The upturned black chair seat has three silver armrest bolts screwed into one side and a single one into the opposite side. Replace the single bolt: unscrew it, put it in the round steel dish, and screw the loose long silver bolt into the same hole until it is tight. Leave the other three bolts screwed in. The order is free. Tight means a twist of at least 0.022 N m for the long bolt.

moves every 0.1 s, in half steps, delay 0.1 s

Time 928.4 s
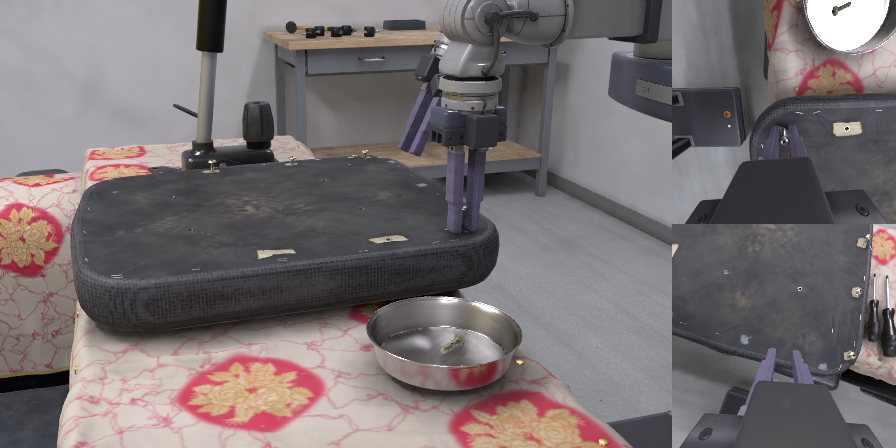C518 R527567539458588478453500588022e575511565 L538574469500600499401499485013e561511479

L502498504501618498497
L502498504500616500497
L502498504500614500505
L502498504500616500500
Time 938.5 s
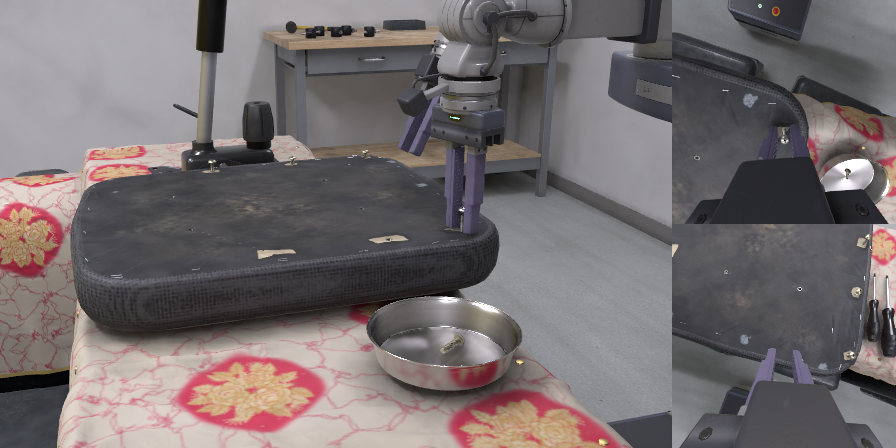C518 R527567539458588478453500588022e575511565 L537574469500600500573500432018e561511478

L502498501500384500500
L502498501500384500500
L500498500500384500500
L500498500500384500500
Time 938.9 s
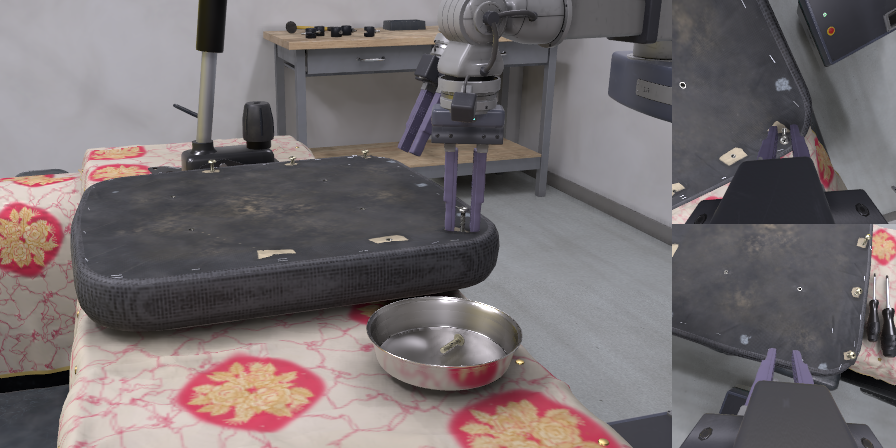C518 R527567539458588478453500588022e575511565 L537574469500600500600500508018e561511479

L500498500500384500500
L502498501500384500500
L502498501500384500500
L500498500500384500500
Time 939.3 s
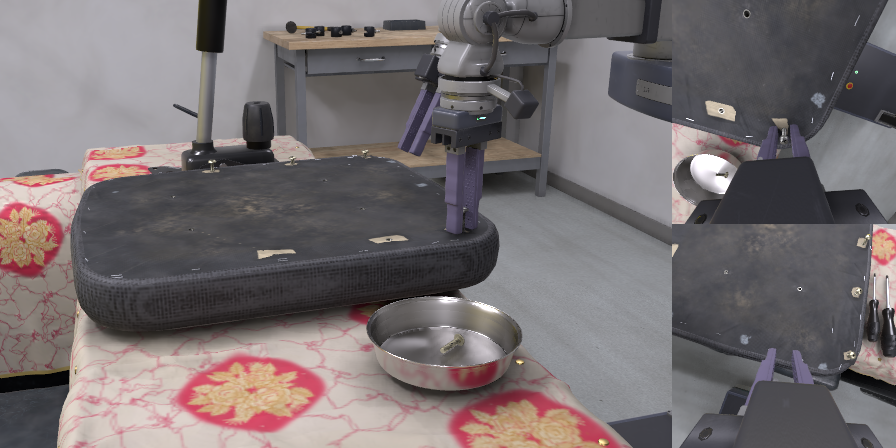C518 R527567539458588478453500588022e575511565 L538574469500600500561500579018e561511479

L500498500500384500500
L500498500500384500500
L502498501500384500500
L502498501500384500500
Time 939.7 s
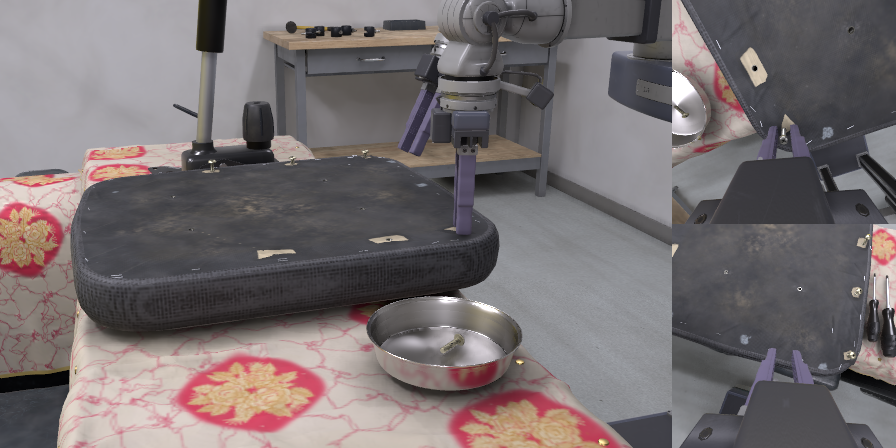C518 R527567539458588478453500588022e575511565 L537574469500600500482500598018e561511479

L500498500502384501500
L500498500502384501500
L500498500500384500500
L502498501500384500500
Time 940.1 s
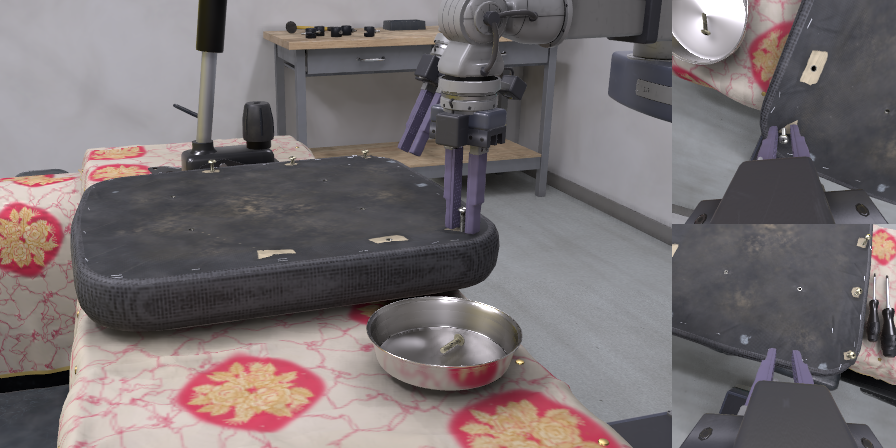C518 R527567539458588478453500588022e575511565 L538574469500600500415500553018e561511479

L500498500500384500500
L500498500500384500500
L500498500500384500500
L502498501500382500500
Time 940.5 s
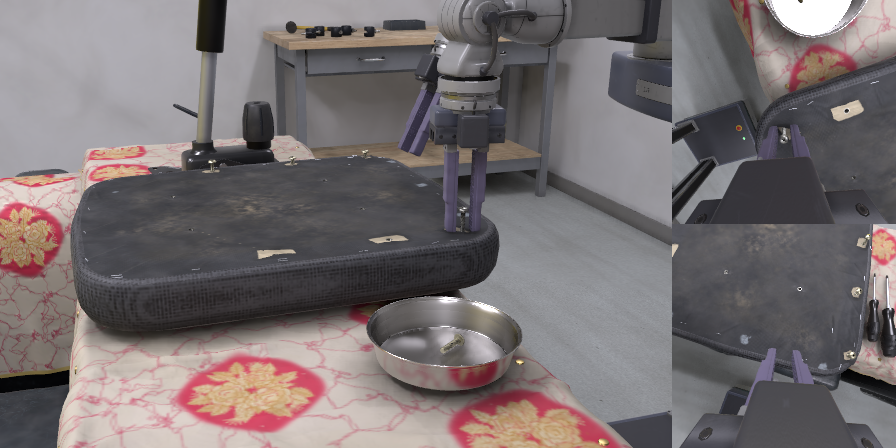C518 R527567539458588478453500588022e575511565 L537574469500600500404500473018e561511479

L502498501502384501500
L500498500499384502500
L500498500500384500500
L499498502500382500500
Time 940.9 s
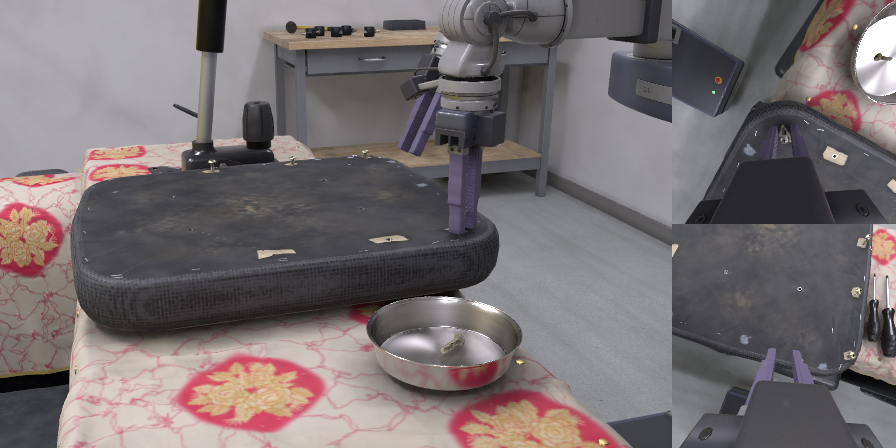C518 R527567539458588478453500588022e575511565 L537574469500600500456500410018e561511479

L500498500500392500500
L502498501500430500500
L502498501
L500498500499496502500
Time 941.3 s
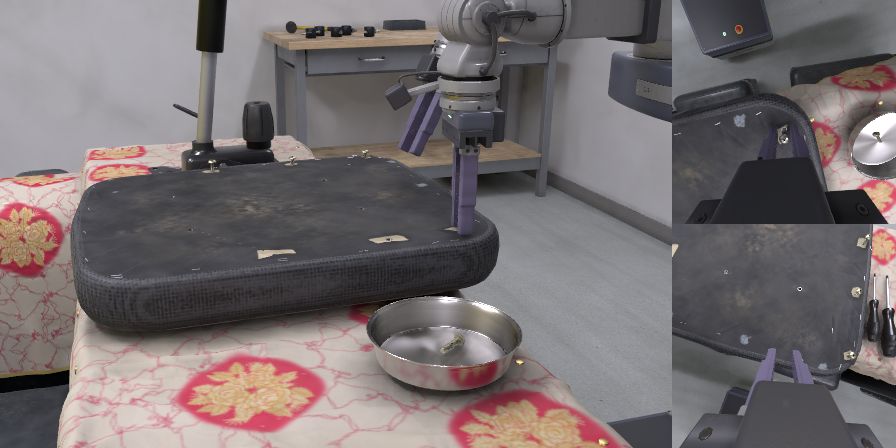C518 R527567539458588478453500588022e575511565 L538574469500600500516500401018e561511478

hold
L502498501500500500500
L502498501500500500492
L500498500500502500500
L500498500500512500500
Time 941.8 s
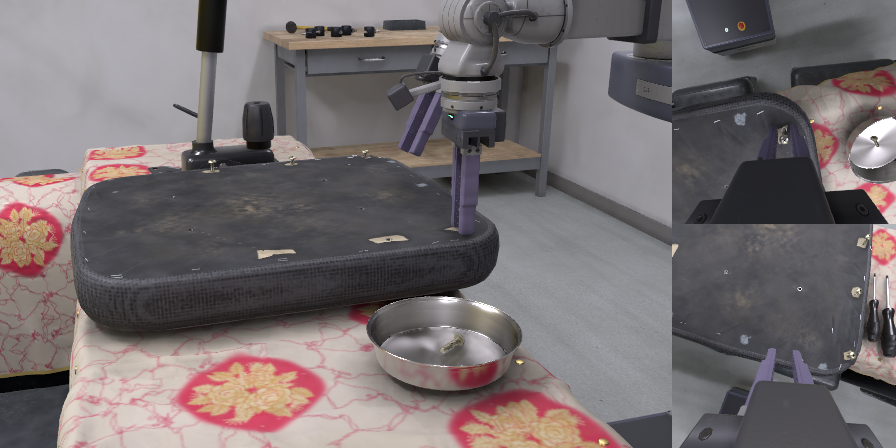C518 R527567539458588478453500588022e575511565 L538574469500600500517500401018e561511479

L500498500500550500500
L502498501500590500500
L502498501500612500500
L502498501500616500497
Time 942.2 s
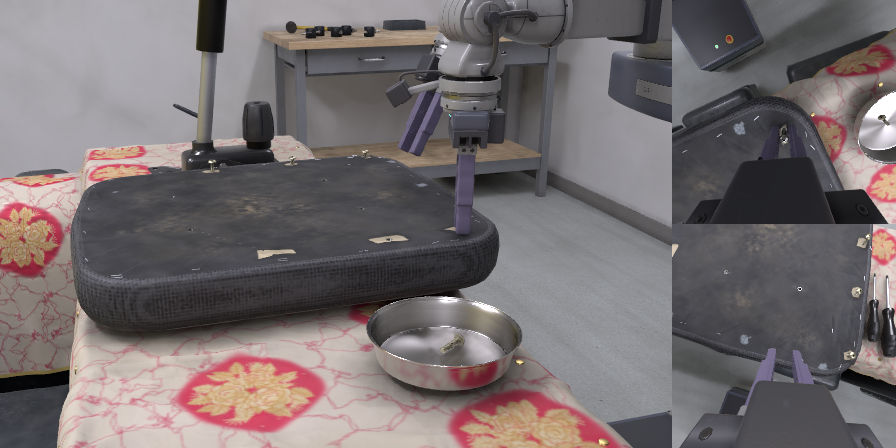C518 R527567539458588478453500588022e575511565 L537574469500600500473500404013e561511478

L502498501498616499497
L500498500498616499497
L500498500500616500497
L500498500500616500497
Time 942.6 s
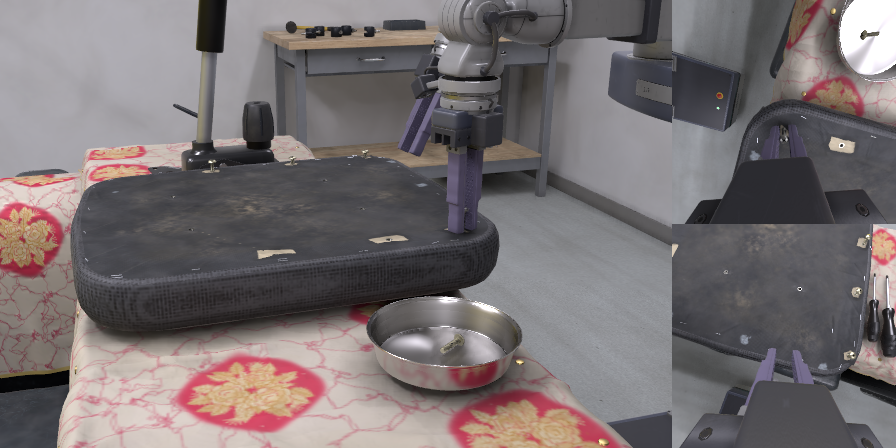C518 R527567539458588478453500588022e575511565 L537574469500600500411500455013e561511479

L502498501500616500497
L500498503500618500497
L500498500500616500497
L500498500500616500505
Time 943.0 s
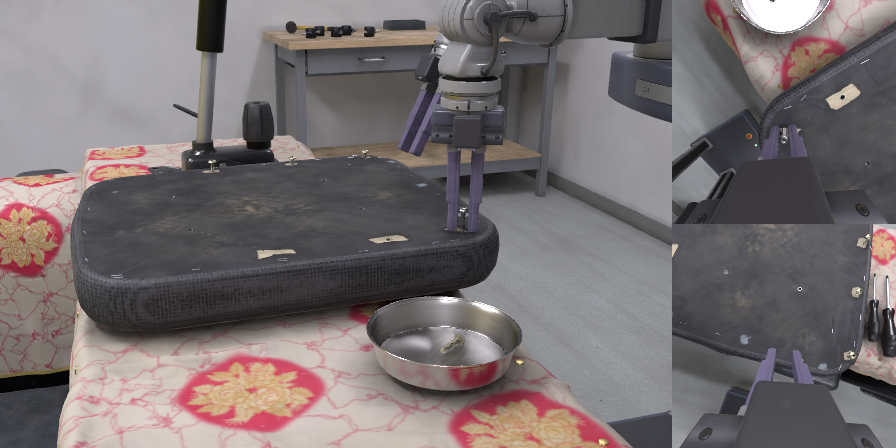C518 R527567539458588478453500588022e575511565 L538574469500600500407500536013e561511478

L500498500500618500500
L500498500498616499500
L500498500497616500500
L499498502499614502500
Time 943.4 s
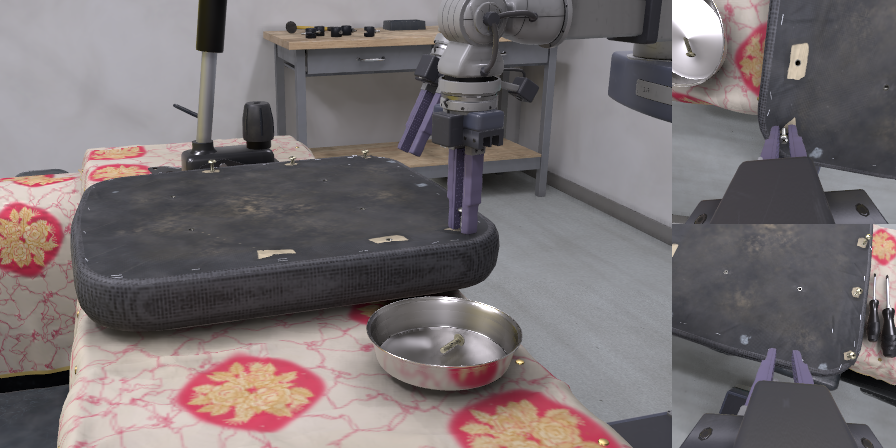C518 R527567539458588478453500588022e575511565 L538574469500600500465500593013e561511479

L500498503500616500500
L500498503500616500500
L502498501500616500500
L500498500500616500500
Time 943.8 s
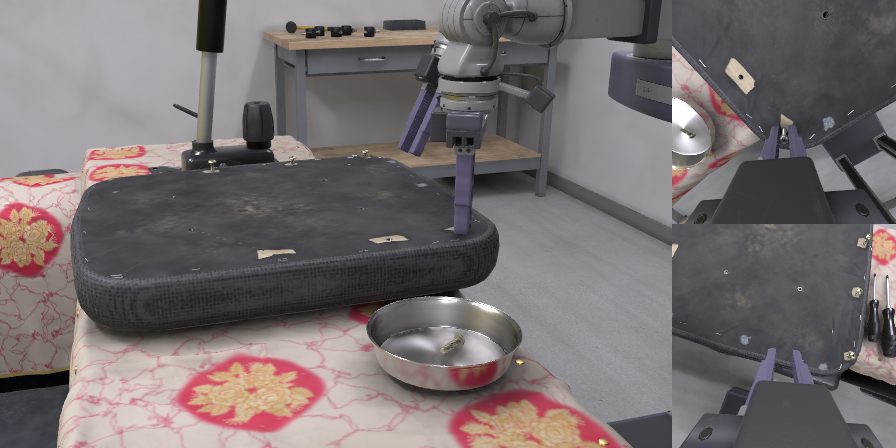C518 R527567539458588478453500588022e575511565 L538574469500600500545500589012e561511478

L502498501500616500500
L500498503500616500500
L500498503499616502500
L499498502499618502500
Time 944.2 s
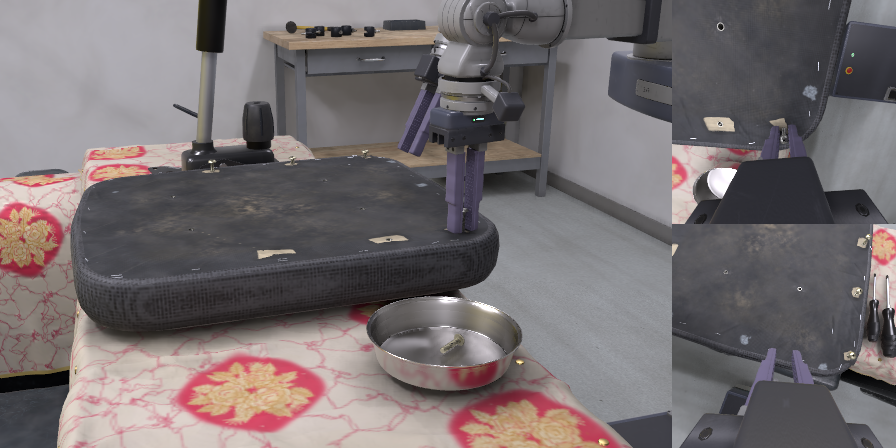C518 R527567539458588478453500588022e575511565 L537574469500600500596500527012e561511478

L502498501500616500500
L502498501498616499500
L502498501500616500500
L500498503500608500500
